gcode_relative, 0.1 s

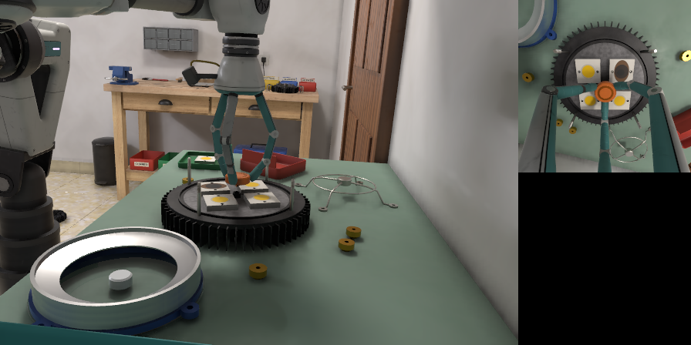R 537 -209 80, 0 0 -100, 20 98 0, 36, tips 0 -23 197, 22 13 199, -22 13 199. Base. Camera 612 -910 294, -5 96 -28, 100 7 4

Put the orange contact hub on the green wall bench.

G91 G1 X0.3 Y0.1 Z10.7 A0.0 B0.0 C0.0 S35.6
